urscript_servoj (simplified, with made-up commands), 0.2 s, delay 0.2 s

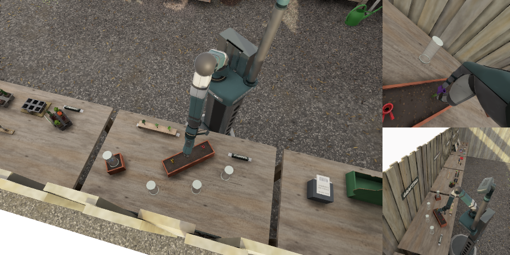R joints -27 43 128 -28 0, 470 224 124, 0 0 -100, 89 45 0, 9, tips 15 30 125, 15 64 126, 7 44 65. Torso joints 818. Base. Camera 783 569 1376, -31 -33 -89, -76 65 2
servoj([-0.4669, 0.7462, 2.2305, -0.4850, 0.0032])
rq_move(231)
set_thumb([0.015, 0.030, 0.125])
set_index([0.015, 0.064, 0.126])
set_middle([0.007, 0.044, 0.065])
set_torso([0.818])
set_base([0.000, 0.000, 0.0000])

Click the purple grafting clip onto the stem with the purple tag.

servoj([-0.4998, 0.7723, 2.1907, -0.4710, -0.0010])
rq_move(224)
set_thumb([0.015, 0.027, 0.125])
set_index([0.015, 0.066, 0.126])
set_middle([0.007, 0.044, 0.071])
set_base([0.000, 0.000, 0.0001])
